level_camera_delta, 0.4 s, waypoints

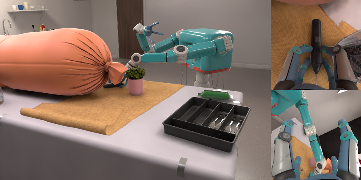R 147 193 1787, 58 7 -81, -77 -25 -58, 126, tips 0 -73 123, 72 0 123, 0 72 123, -72 0 123. L -134 491 1480, -62 79 -7, -72 -52 45, 37, tips 0 22 123, 20 0 124, 0 -28 122, -29 0 123. Camera 516, -1 34 94, 100 3 0

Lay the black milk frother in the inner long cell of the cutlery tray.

R499500500 L515498502500507500481t500489496i486500493m500512497r516500495
